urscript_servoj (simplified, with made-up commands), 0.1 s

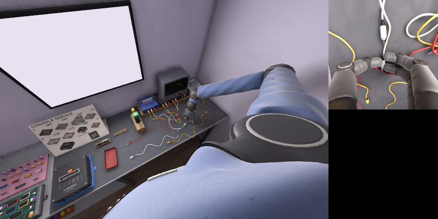R joints 58 71 -99 107 -58 -26 108, 516 -537 7, 2 -10 -99, 97 24 -1, 2, tips 0 -14 159, 15 10 160, -15 12 161. Torso joints 938. Base. Head -29 52. Camera 121 -46 927, 54 -29 -79, -48 -88 0
servoj([1.0185, 1.2321, -1.7203, 1.8717, -1.0042, -0.4612, 1.8907])
rq_move(251)
set_thumb([0.000, -0.014, 0.159])
set_index([0.015, 0.010, 0.160])
set_middle([-0.015, 0.012, 0.161])
set_torso([0.938])
set_base([0.000, 0.000, 0.0000])
set_head([-0.4991, 0.9014])

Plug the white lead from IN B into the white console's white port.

servoj([1.0252, 1.2394, -1.7139, 1.8809, -1.0176, -0.4575, 1.8947])
rq_move(255)
set_thumb([0.000, 0.003, 0.147])
set_index([0.015, -0.005, 0.152])
set_middle([-0.015, -0.004, 0.151])
set_base([0.000, 0.000, -0.0002])
set_head([-0.5015, 0.8999])
